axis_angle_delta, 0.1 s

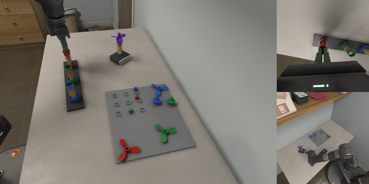R 323 443 119, 0 0 -100, 59 -81 0, 5. Base. Camera 670 -244 573, 1 69 -72, 100 4 5

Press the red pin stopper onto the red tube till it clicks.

position: 0.0 -0.1 -0.4; rotation: -0.66 0.73 -0.16 0.3; gripper: 0.0
base: 0.0 0.0 0.0
